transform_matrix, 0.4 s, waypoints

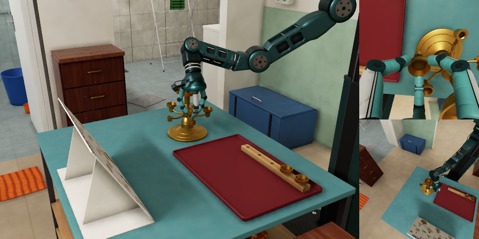R 622 35 136, 0 -5 -100, 5 -100 5, 34, tips 0 -25 152, 21 12 151, -23 13 151. Base. Camera 809 1338 677, -9 -91 -40, -99 11 -1
matrix: 0.999 0.051 0.005 0.622 0.051 -0.998 -0.048 0.035 0.003 0.048 -0.999 0.136; gripper: 0.034; thumb: 0.000 -0.025 0.152; index: 0.021 0.012 0.151; middle: -0.023 0.013 0.151
base: 0.000 0.000 0.000

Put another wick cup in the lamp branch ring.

matrix: 0.999 0.047 0.006 0.622 0.047 -0.998 -0.043 0.036 0.004 0.044 -0.999 0.119; gripper: 0.019; thumb: 0.000 0.000 0.140; index: -0.007 -0.004 0.133; middle: 0.005 -0.005 0.133
